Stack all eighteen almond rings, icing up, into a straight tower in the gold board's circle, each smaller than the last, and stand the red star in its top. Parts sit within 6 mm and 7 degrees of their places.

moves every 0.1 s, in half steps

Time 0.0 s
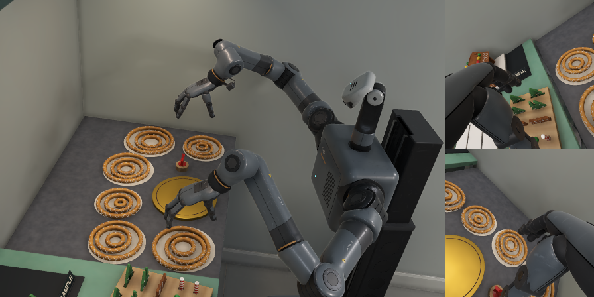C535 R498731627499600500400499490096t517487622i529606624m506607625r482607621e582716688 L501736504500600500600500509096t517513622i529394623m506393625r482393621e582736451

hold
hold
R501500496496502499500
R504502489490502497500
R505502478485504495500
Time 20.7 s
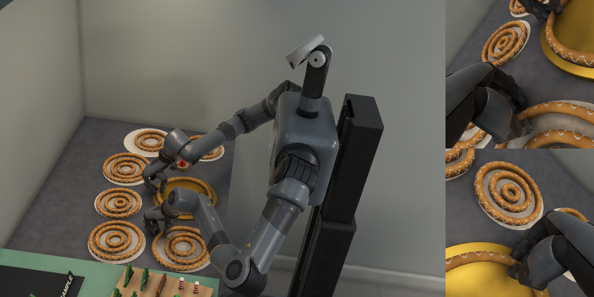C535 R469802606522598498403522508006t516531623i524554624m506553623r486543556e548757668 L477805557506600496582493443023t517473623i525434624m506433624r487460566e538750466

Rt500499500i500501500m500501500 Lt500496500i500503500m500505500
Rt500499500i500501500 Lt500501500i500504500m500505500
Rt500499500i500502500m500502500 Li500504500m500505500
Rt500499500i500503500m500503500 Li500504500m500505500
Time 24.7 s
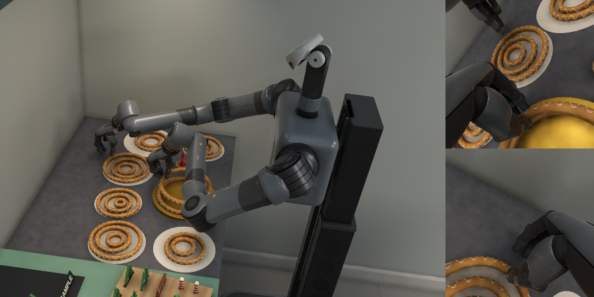C535 R415796652507600497410508542025t517526623i525568625m506568625r487541567e524743659 L473791617516598493589483459006t517470623i524447624m506448624r486457556e508748521

hold
R501512498 L499504497
R499526497 L497512495
R499528497 L496518492
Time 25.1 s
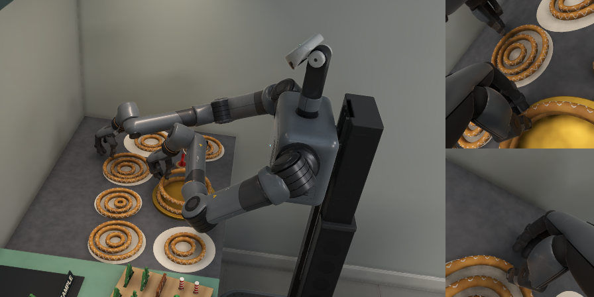C535 R415799651507600497409508542025t517526623i525568625m506568625r487541567e524744658 L473792616516598493589483459006t517470623i524447624m506448624r486457556e509749520

R500520500 L497522495
R502516501 L499522497499500497500i499511495
R502516501 L501520498
R500516500 L502516501
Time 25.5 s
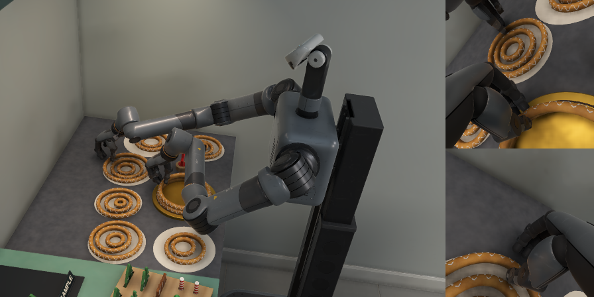C535 R415803651507600497410508542025t517526623i525568625m506568625r487541567e524745657 L473796615517598492589482459006t517470623i524447624m506448624r486457556e510750520

R501514498 L500512500
R501508498
hold
Ri500501500 L500500500
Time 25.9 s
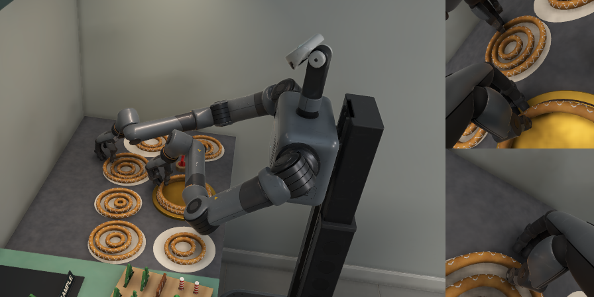C535 R415804651507600497409507542025t517526623i525567624m506568625r487541567e524745656 L473798616517598492589482459006t517470623i524447624m506448624r486457556e510750520

hold
Rt500502500i500498500m500497500 Lt501479493i499508497m500510494
Rt500505500i500496500m500495500 Lt500493498i500503499m500504498
Rm500495500 Lt500501500i500499500m500499500
Rt500499500i500495500m500495500 Lt500501500i500499500m500499500
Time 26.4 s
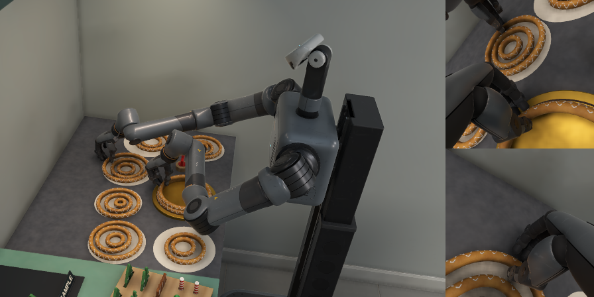C535 R415804651506600497409507542018t517530624i525565625m506563625r487541567e524745656 L473798616517598492589482459010t517472624i524445624m506447624r486457556e510751520

Ri500495500m500495500 Lt500501500i500498500m500498500
Ri500495500m500495500 Lt500501500i500498500m500498500
Ri499494500m500495500 Lt500505500i501493500m500493500r500501502
Ri499494500m500495500 Lt500506500i501489500m500487500r500501505
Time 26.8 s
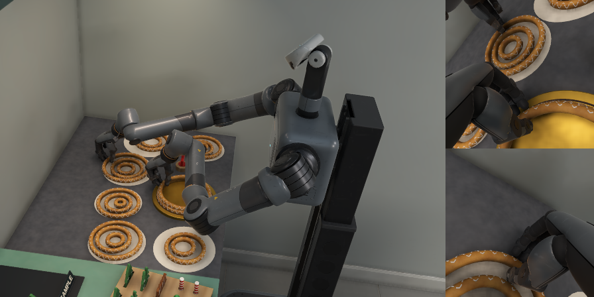C535 R415804651506600497409507542015t517527624i525560625m506557625r487541567e524745656 L473798615517598492589482459018t517475624i525440624m506442624r486458557e510750520

Ri499493500m500494500 Lt500503500r500501505
Ri499493499m500500499 Lt500499500r500501505
Rt500506499i500496498m500498498 Lt500497500r500501505
Rt501517495i499493496m500493496r500500498 Lr500501504
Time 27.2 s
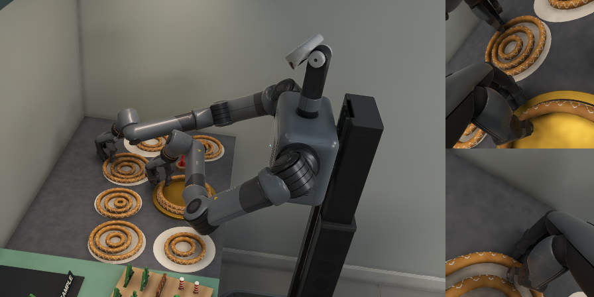C535 R415805651507600497409507542010t517528623i524555624m506554624r487541566e524745656 L473798615517598492589482459026t517475624i525433624m506433624r487459564e510750520

Rt503526491i499489494m500488494r500500497 Li500499500r500501503
Rt503527490i499487494m500487493
Rr500500497 L500498500
Ri499487495r500500497 L500488500
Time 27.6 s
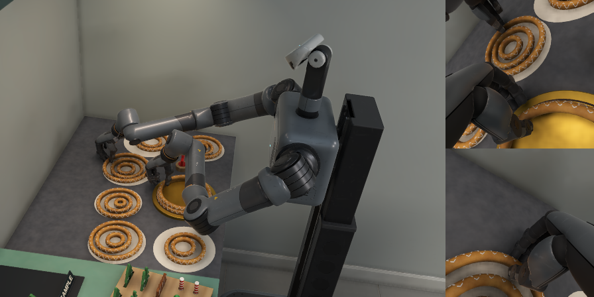C535 R415805651507600497409508542007t517530623i524554624m506554624r487541563e524745656 L473798615517598492589481459026t517474624i525432624m506433624r487460566e510750520

Rr500500497 L499476497
Rr500500497 L494466492501508503500
L491462482501516503500
Rr500501497 L485472466501526503500
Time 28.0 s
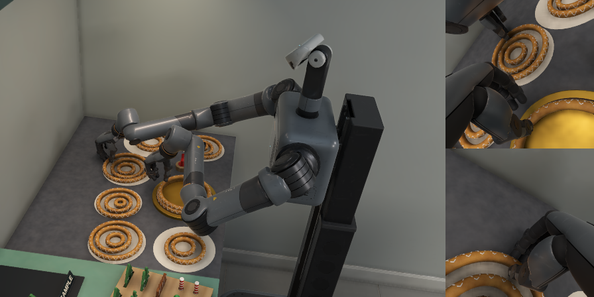C535 R415805651507600497409508542007t517530623i524554624m506554624r487541559e524745656 L472790613515599492586483452026t517474624i525432624m506432624r487460566e508749517

L483484455500532500500
L481492452500534500500e491482443
Rm500487493r500501499 L482498457502536501500
L483500461502536501500
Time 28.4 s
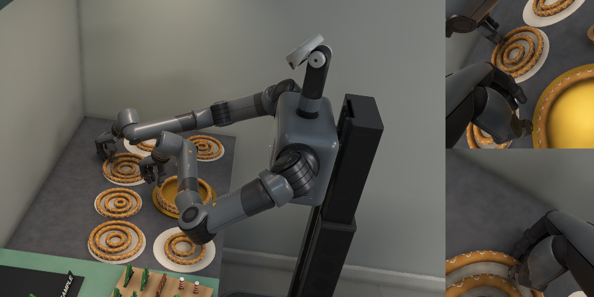C535 R415805651507600497409508542007t516530623i524554624m506554624r487542557e524746656 L467789602511599489568484428026t517474624i525432624m506432624r487460566e507745503

L485500462502536501500
L484500464502536501500
L484500464502536501500
R501494503 L486500464502536501500
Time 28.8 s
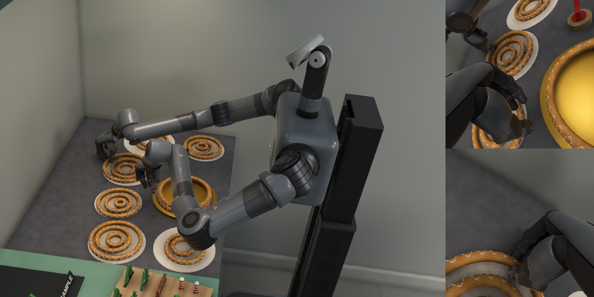C535 R415805651507600497409508542007t516530623i524554624m506554624r486542557e524746656 L464789595507599488549486414026t517474624i525432624m506432624r487460566e507742497

R501478503499500497500e498486512 L486500464502536501500
R499456502497500495500 L485500466502534501500
R498436499496500492500 L486500464504536501500
R498422499495500490500 L488500465504536501500
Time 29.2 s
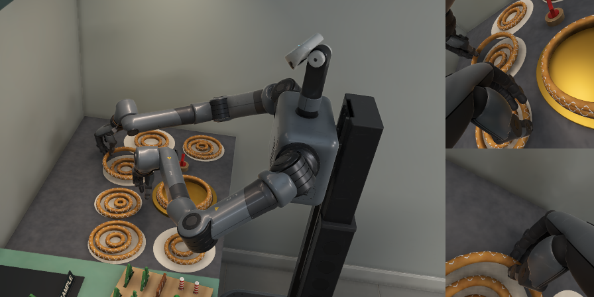C535 R415795651511599495410513542007t516530623i524553624m506553623r486542557e523742659 L461789587503599488525488404026t517474624i525432624m506432624r487460566e507738491

R501416498495500490500 L486500464502536501500
R513422492498500493500 L486502464500536500500
R528434484499500496500 L485502462500536500500
R549458469 L487502462503536499500
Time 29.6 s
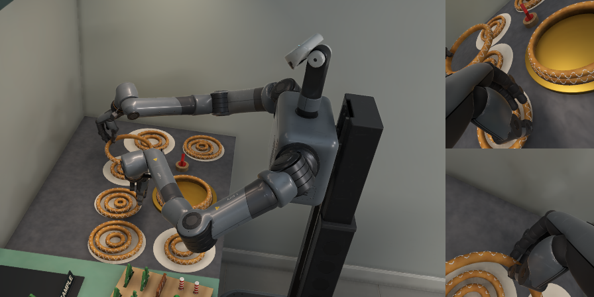C535 R419779649515599493410517541007t516530623i524553624m506553623r486542557e522738662 L458789579500599489499489401026t517474624i525432624m506432624r487460566e506735488

R565482460 L485502460503536499500
R573498454e543526530 L484506457502536501500
R573502454e542522528 L484508457502534501500
R573506454 L483516459503532499500
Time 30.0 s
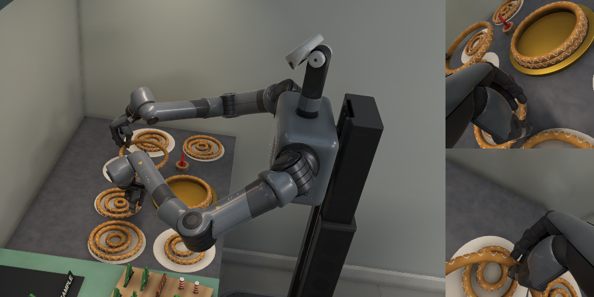C535 R435778639515599493410516541007t516530623i524553624m506552623r486542557e531743669 L454791570497600491473491404026t517474624i525432624m506432624r487460566e506733487

R573504454 L486520464503528499500
R574504452 L491526474501524498500
R573504454 L496528486500516500500
R573504454 L497518495500508500500
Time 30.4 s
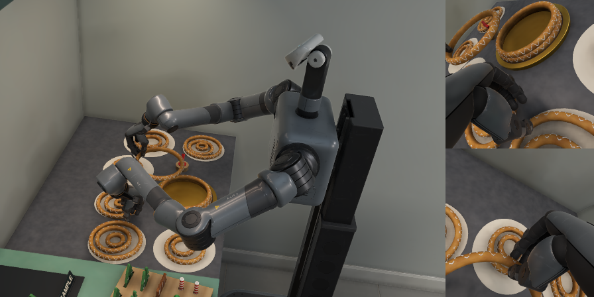C535 R451779629515599493410516541007t516530623i524553624m506552623r486542557e539748671 L452796566497600493459492409026t517474624i525432624m506432624r487460566e505734489

R573504454
R572504451
R572506451
R568514456e527516502
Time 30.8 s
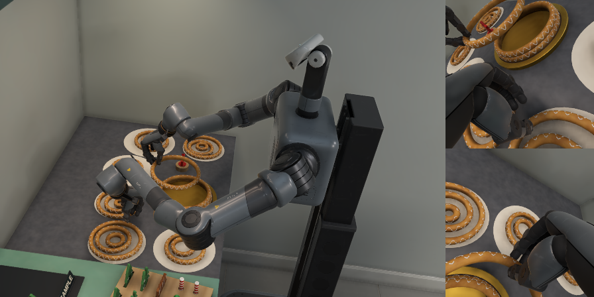C535 R466780619515599493411517541007t516530623i524553624m506552623r486542557e546753671 L452797566497600493458492409026t517474624i525432624m506432624r487460566e505734489

R561524460
R542530473
R523532486
R508522494
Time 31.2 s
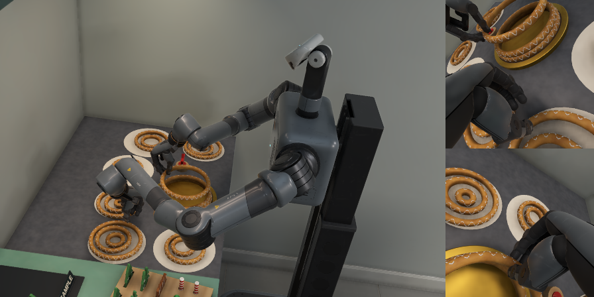C535 R474786615515599493411517541007t517530623i524553624m506552623r486542557e551756671 L452797566497600493459492409026t517474624i525432624m506432624r487460566e505734489

Rt504527490i499489495
R500500500
hold
L502502501
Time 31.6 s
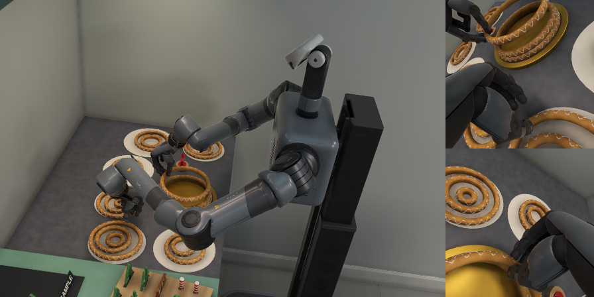C535 R474787614515599493411517541007t517530623i524553624m506552623r486542557e551756671 L452797566497600493459492409026t517474624i525432624m506432624r487460566e505734489

R499506502499500497500 L500512500
R499512502 L500524500
R497520501499500497500 L500526500
R500524500 L500522500
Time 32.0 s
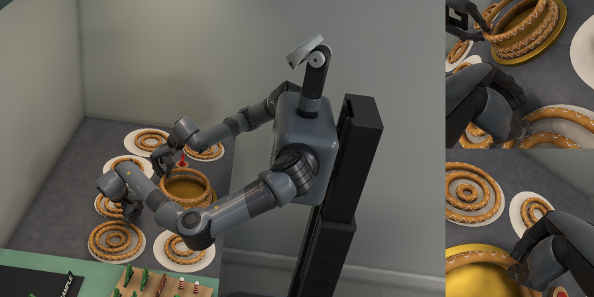C535 R473790615517598492411519541007t517530623i524553624m506552623r486542557e552757671 L452801566497600493459492409026t517474624i525432624m506432624r487460566e506736490

R500524500 L500518500
R500522500 L500516500e499500502
R500516500 L501516498
R500512500 L499514497
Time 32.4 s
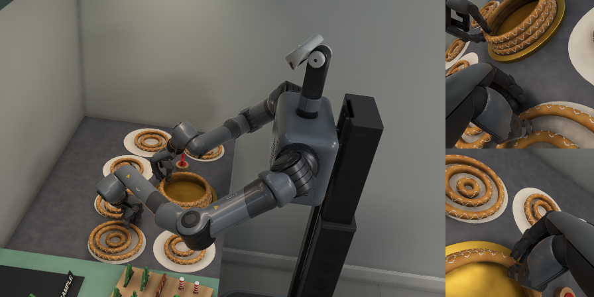C535 R473794615517598492411519541007t517530623i524553624m506552623r486542557e553758671 L452804566497600493459492409025t517474624i525433624m506433624r487460566e505737491

L501510498
R500502500
hold
Li500499501
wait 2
Rt501514496i500495498m500494497 Lt500495500i500503500m500504500
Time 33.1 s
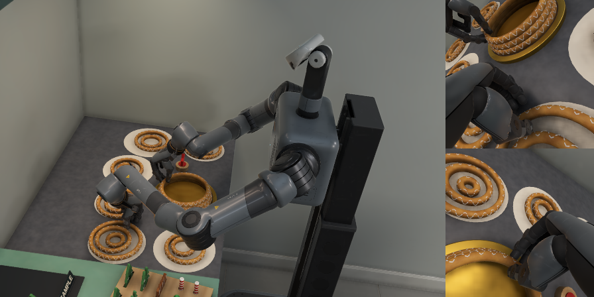C535 R474795615517598492411519541007t517530623i524554624m506552623r486542557e553758671 L452804566497600493459493409025t517474624i525433624m506433624r487460566e506737492

Rt499500500i500499500m500499500 Li500504500
Rt500499500i500501500m500501500 Lt501500500m500504500
Rt500499500i500502500m500502500 Lt500502500i500504500m500504500
Rt500499500i500502500m500502500 Li500505500m500504500
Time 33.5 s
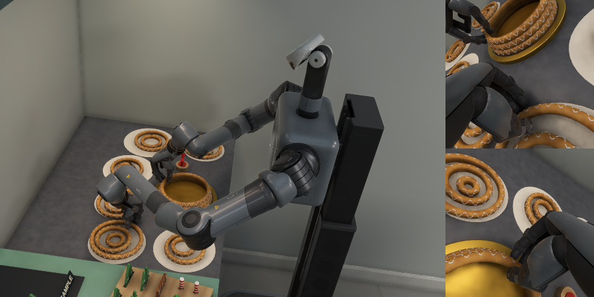C535 R474795615517598492411519541012t517527623i524556624m506555624r486542557e553758671 L452804566497600494459493409020t517473624i525436625m506439624r487460566e505737492

Rt500498500i500503500m500503500 Lm500504500
Rt500494500i501510500m500511500r500499504 Li499506500m500505500
Rt500497500i501510500m500511500r500499505 Li499507499m500505500
Rt501500500i501508500m500509501r500499505 Li499508499m500505500
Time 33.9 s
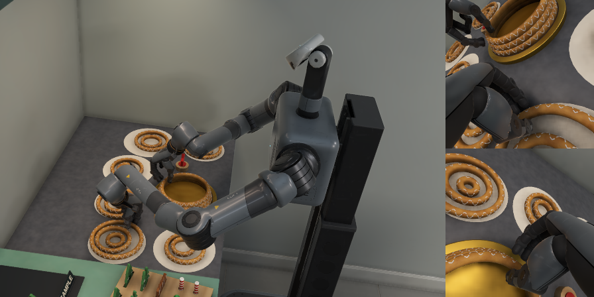C535 R474795615517598492411519541025t517523623i525565624m506565624r487541561e553758671 L452804566497600494459493409015t517474624i525440625m506444625r487460566e505737492

Rt500503500r500499505 Li499507499m500505500
Rr500499505 L498508493i499506500m500499500
Li499506500
L497508495t501493499i500503499m500503499
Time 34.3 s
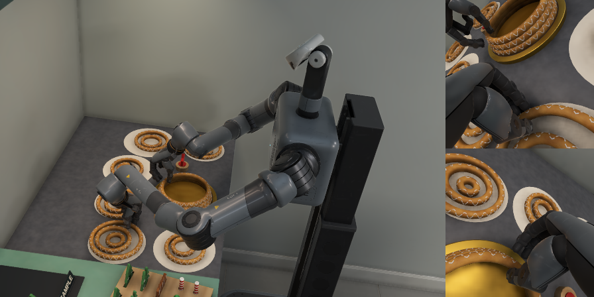C535 R474795615517598492411519541025t517526623i525567624m506567625r487540566e553758671 L452804566497600494459493409013t517474624i524445626m506444625r487460566e506737492

Lt502482495i499508496m500510496r500500498
Lt503473491i499512494m500514494r500500497
Lt503471490i499514494m500514493
R500494500 L499500496t503472490m500514493r500500497
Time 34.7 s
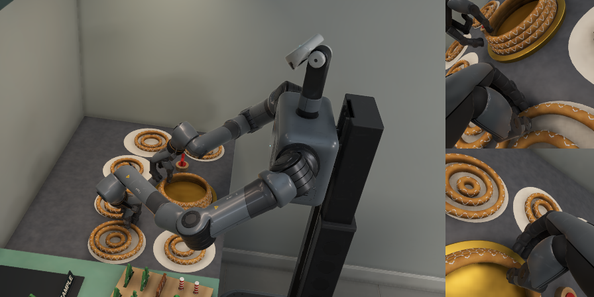C535 R474795615517598492411519541025t517526623i525567624m506567625r487540566e553758671 L452805566497600493459492409007t517470623i524446624m506447624r487460563e505737492

R500482500 L501488498497500501500r500500497
R499460502 L500468500495500503500
R500440506e485484508 L500446500494500505500m500515492r500500497
R507438530e500478521 L501424503492500504500
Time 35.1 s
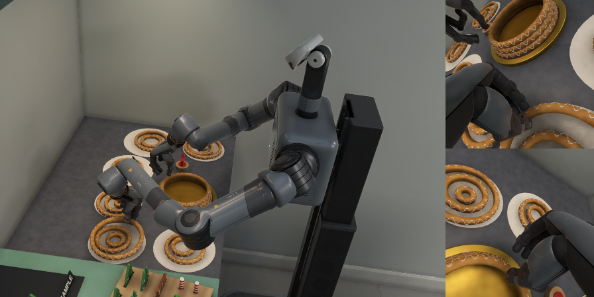C535 R473785616517598492411519541025t517526623i525567624m506567625r487540566e551756672 L452797565495599490459488410006t517470624i524447624m506448624r487460560e505734490

R514454567501502503500e532474539 L501408503491500503500
R520476596501504503500e561472553 L509410518491496503500t503472489m500513493r500499498
R523490608501506503500 L524428543496486501500
R524498610501506503500 L537454568498476499500
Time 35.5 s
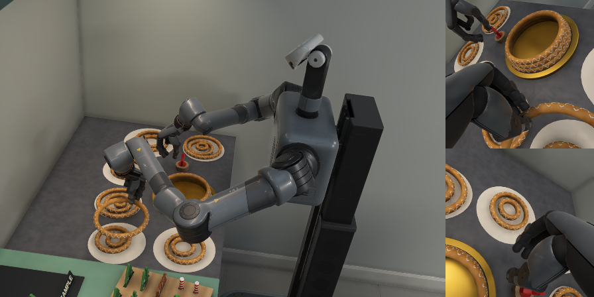C535 R478780637515599492412517544025t517526623i525567624m506567625r487540566e562750681 L455780571494599485465483408006t517470624i524447624m506448624r487459557e503727488

R525500608501506503500 L544480581500470500500i499512495r500499499
R523500608501506503500 L547496584500466500500
R523502608503506503500 L546502581500464500500
R524502610503508503500 L544500579500464500500
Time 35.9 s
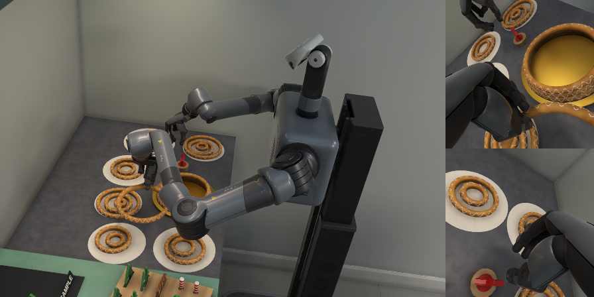C535 R483781660512599493414514548025t517526623i525567624m506567625r487540566e579744688 L465779589498599483490483402006t517470624i524447624m506448624r487458557e501729493

R525500608503508503500 L543500576500464500500e492506531
R523500608503506503500 L542502574500464500500e493508536
R523500608503506503500 L542502574500464500500
R523504606503506505500 L543502576500464500500
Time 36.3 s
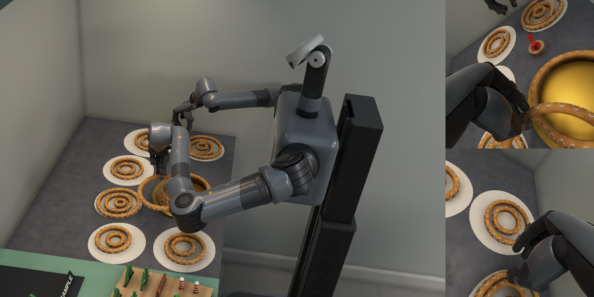C535 R488781684509599494416511553025t517526623i525567624m506567625r487540566e592738690 L475779605503599483516483403006t517470624i524447624m506448624r487458557e500731501

R521514605503506503500 L546500581502464501500
R519536588503506503500e526496496 L546504581500466500500
R514560557503506503500 L543508576500472500500
R507570530 L533518561500480500500
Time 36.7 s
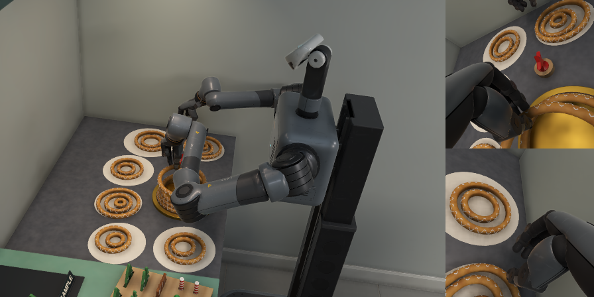C535 R491790700507600495418509556025t517526623i525567624m506567625r487540566e599738689 L484780622507599484537483409006t517470624i524447624m506448624r487458557e500735515

R501560509 L522524538499486502500t501472489i499511495m500513492r500499500
R501538498 L511522518500492500500
R501516496
L503502499502500501500
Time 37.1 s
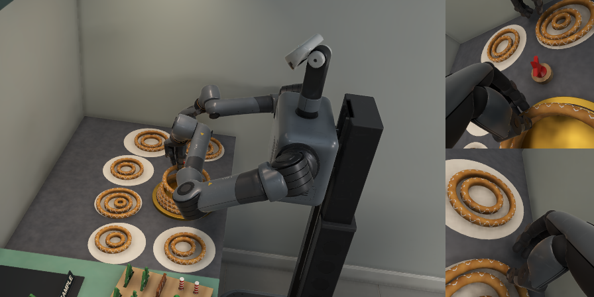C535 R491797700507600495418508556025t517526623i525567624m506567625r487540566e599741687 L486784626507599485542483411006t517470624i524447624m506448624r486457557e501738521

hold
L500500500
R500504500 L498502499498500499500
R499514502 L496506499
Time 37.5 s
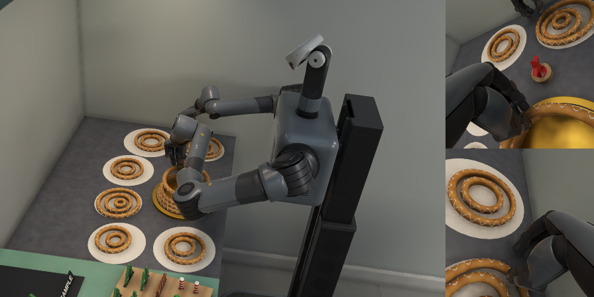C535 R491798700507600495418508556025t517526623i525567624m506567625r487540566e599741687 L486784626507599485542483411006t517470624i524447624m506448624r486457557e501738520

R499522502500502500500 L496514499498500499500
R500522500 L496520499498500499500
R501518498 L499522497
R503516497 L501522498498500499500
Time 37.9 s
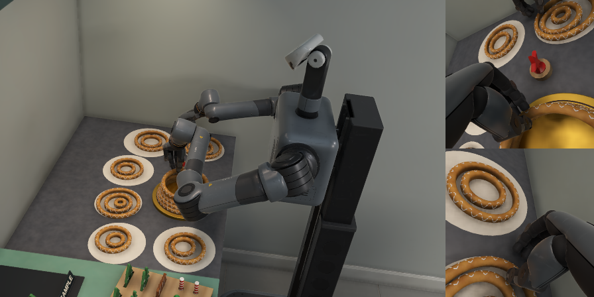C535 R491802701507600495418508557025t517526623i525567624m506567625r487540566e599743686 L485789625507598484542482411006t517470624i524447624m506448624r486457557e502739521

R503514497 L500520500
R503516497 L500514500
R503514499 L500508500
hold
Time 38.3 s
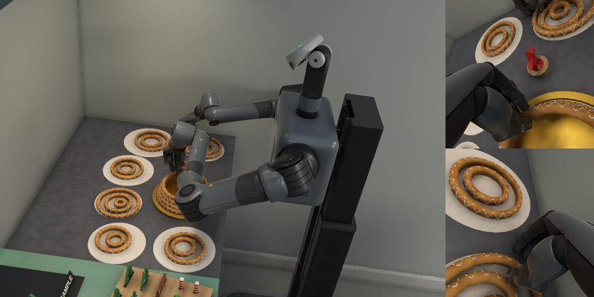C535 R491805700506600495418508557024t517526623i525567624m506567624r487540566e599744685 L485791625507598483542482411006t517470624i524447624m506448624r486457557e503740521

R503504499i500501501
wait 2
Rt500505500i500496500m500495500 Lt501485496i500505498m500507496
Ri500495500 Lt501500500i500501500m500501500
Ri499495500m500495500 Lt500501500i500499500m500499500
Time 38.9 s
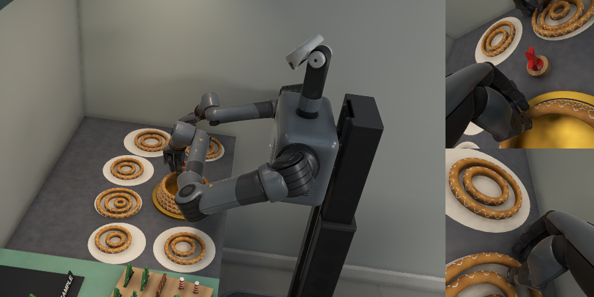C535 R491805700506600495418508557019t517529624i525565625m506564625r487540566e599745685 L485791625507598483542482411008t517471624i524446624m506448624r486457557e503740521

Rt500498500i499494500m500495500 Lt500501500i500499500m500499500
Ri499494500m500495500 Lt499501500i500498500m500498500
Ri499493500m500495500 Lt500502500i500497500m500497500
Ri499493499m500495500 Lt500506499i501490500m500487500r500501504
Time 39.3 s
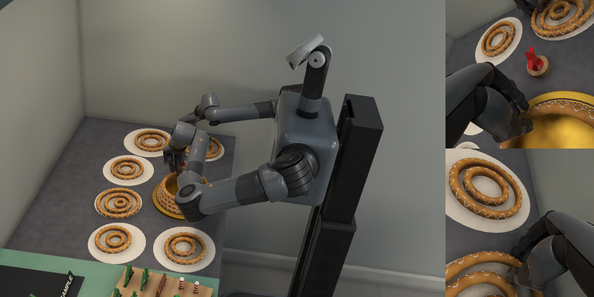C535 R491805700506600495418508557014t517528624i525559625m506558625r487540566e599745685 L485791625507598483542482411013t517473624i524444625m506445625r486457557e503740521

Ri499492499m500495500 Li501489500r500501505
Rt500501500i500495500 Lt500501500m500491500r500501505
Rt501509498i500496498m500497498r500500499 Lt500497500r500501505
Rt502521494i499492496m500494496r500500497 Lr500501504
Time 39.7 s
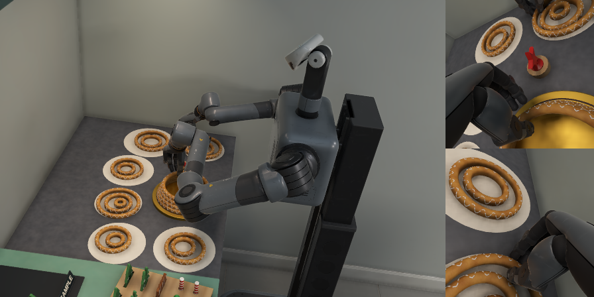C535 R491805700506600495418508557010t516528624i524554625m506554625r487540566e599745685 L485791625507598483542482411027t517477624i525433625m506433625r487459563e503740521

Rt503529489i499487493m500489493 Lr500501504
R502496501r500500497 L500494500
R502484501t504527490i499485493m500487493r500500497 L500482500
R500464500499500497500r500500497 L492470498
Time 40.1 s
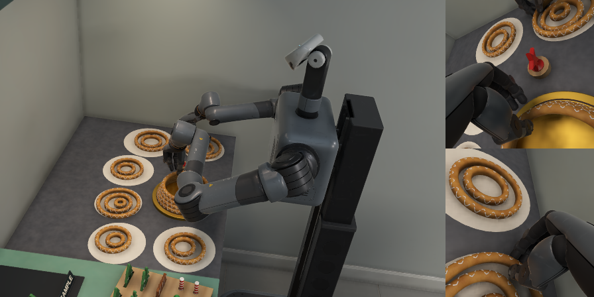C535 R492804700507600495418508557006t516531623i524554624m506554624r487540562e599744685 L485790625507598483542482411025t517474623i525433625m506433625r487460567e502739521

R498444499497500495500r500500497 L477460493502500501500
R497426501496500492500e490460524 L450462484
R497410501494500492500i499486494m500489494r500501497 L424478474504500501500
R495410484494498492500 L405492470504500501500
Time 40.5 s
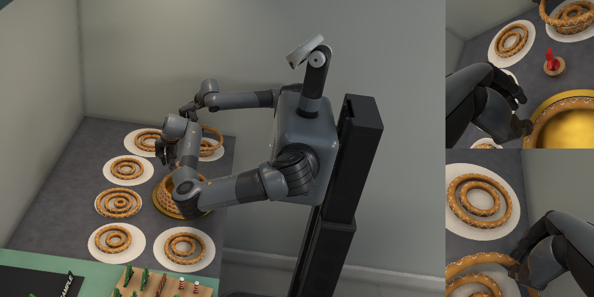C535 R492789700511599492419513557006t517530623i524553624m506553624r487541559e598737689 L476783623507599485542483411025t517474623i525433625m506433625r487460567e500735519

R488426450 L399500468506500502500
R485450422501496498500r500501499 L401506469506500502500
R483474407500494500500 L401514467505500504500e494486498
R482488398500494500500 L401520467505498504500e494486505
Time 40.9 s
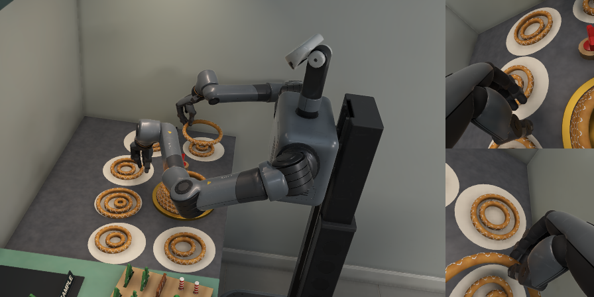C535 R489777686513599492417515554006t517530623i524553624m506553624r487542557e593735691 L454784616506599488542487410025t517474623i525433625m506433625r487460567e499733518

R480494395498494499500 L403528468505498504500
R480496397498494499500 L412536472505500504500
R480498397498494499500 L426540477
R480498395500492500500 L443542482504500501500
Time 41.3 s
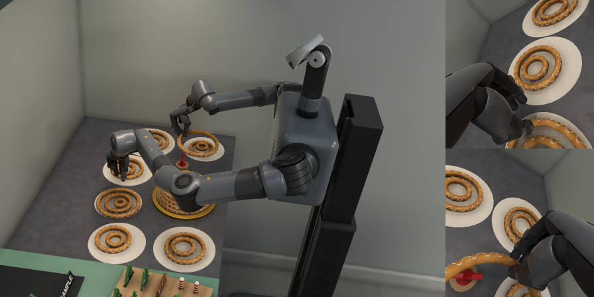C535 R485776663514599492415516551006t517530623i524553624m506553624r487542557e583738691 L435791610504600492542491410025t517474623i525433625m506433625r487460567e499731523

R482498398500492500500 L466538489
R482498398498494499500 L485528495
R480498395498494499500 L496512499
R480498395498492499500 L501504498499500502500
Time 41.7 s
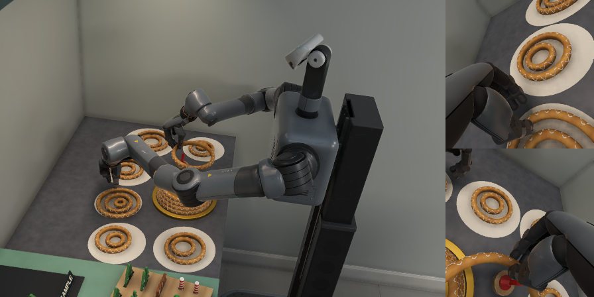C535 R481776641514599493413516546006t517530623i524553624m506553624r487542557e567744687 L430797609504600493542492410025t517474623i525433625m506433625r487460567e500732528

R480500395500492500500e423526463
R482502402
R485506414498496499500
R488514431
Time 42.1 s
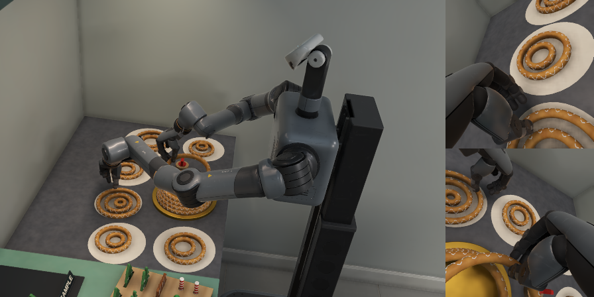C535 R477777620514599494411516542006t517530623i524553624m506553624r487542557e552750678 L430797609503600493542492410025t517474623i525433625m506433625r487460567e500732528

R493522456
R497522476
R499512491499498502500
hold
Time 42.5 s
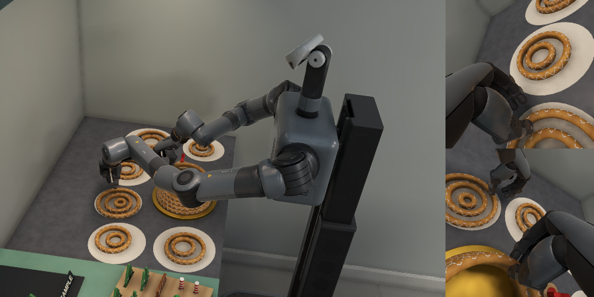C535 R476781613514599494410515542006t517530623i524553624m506553624r487542557e549752674 L430797609503600493542492410025t517474623i525433625m506433625r487460567e500732528

hold
hold
R500504500499500497500 L497508503
R499510502497500495500 L494516505
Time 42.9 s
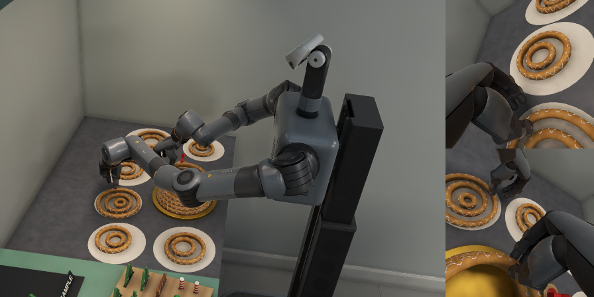C535 R476781613514599493410516541006t517530623i524553624m506553624r487542557e549752674 L430798609503600493543492410025t517474623i525433625m506433625r487460567e500732529

R499518502 L496520505
R501522503499500497500 L499518502
R502522501t503528489m500490495r500501499 L503518499
R501520498 L501516496
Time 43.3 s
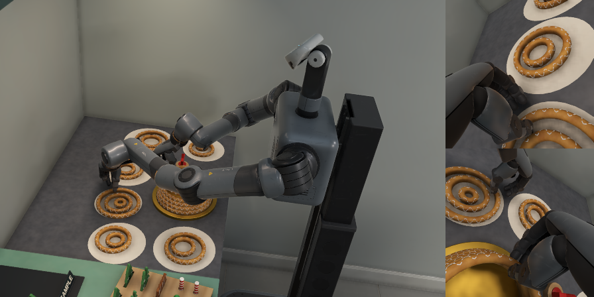C535 R476785614516598492411518541006t516530623i524553624m506553624r486542557e550753674 L429802609503600493542492410025t517474623i525433625m506433625r487460567e501733532

R501516498 L501516498
R500510500 L501516498
hold
hold
